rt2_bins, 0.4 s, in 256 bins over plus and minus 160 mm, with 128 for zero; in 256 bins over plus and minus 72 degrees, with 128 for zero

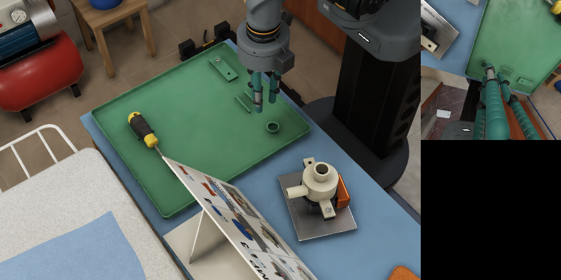R 466 120 940, 0 0 -100, 91 -40 0, 30. Base. Camera 933 727 1862, -28 -51 -81, -83 55 -6

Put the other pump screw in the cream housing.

0 115 44 102 128 127 106 196 128 128 128
